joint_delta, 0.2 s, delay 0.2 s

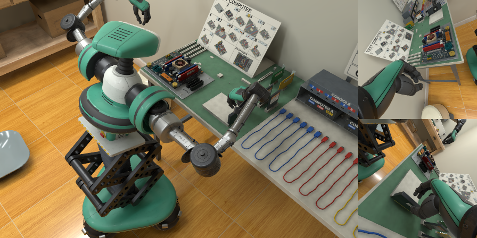R joints 104 99 -69 112 130 -83 -79, 423 -360 943, 27 1 -96, -2 100 1, 29, tips 15 25 125, 24 69 126, 6 69 126, -10 40 66, -22 39 59. L joints -18 94 63 99 124 -90 -40, 456 368 1019, 0 1 -100, -49 87 1, 6, tips 15 -37 125, 23 -57 126, 6 -57 125, -10 -40 66, -21 -39 60. Torso joints 126. Base. Camera -412 -952 1964, 43 51 -74, 76 -65 -1

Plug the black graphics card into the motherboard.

R486485488484497518491501t500501500i500500500m500500500r500500500l501500500 L499501500500500500500501t500500500m500499501r500500500l500500500
